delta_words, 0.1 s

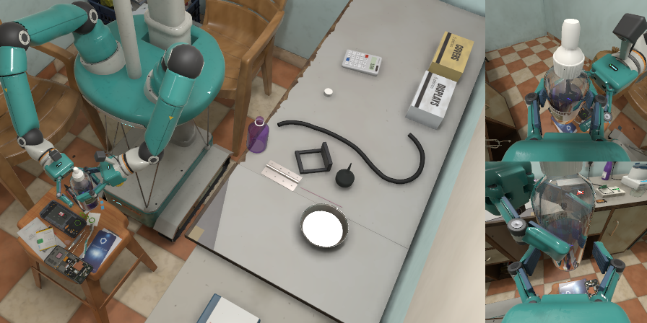R -396 1294 733, 73 34 -60, -63 0 -77, 90. L -401 1246 726, -88 34 -34, -36 0 93, 59. Camera 1403, 4 83 56, 100 -5 0

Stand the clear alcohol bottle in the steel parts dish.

R left 27 away 20 tipaway 0 L right 6 up 1 near 6 ccw 1 close 11
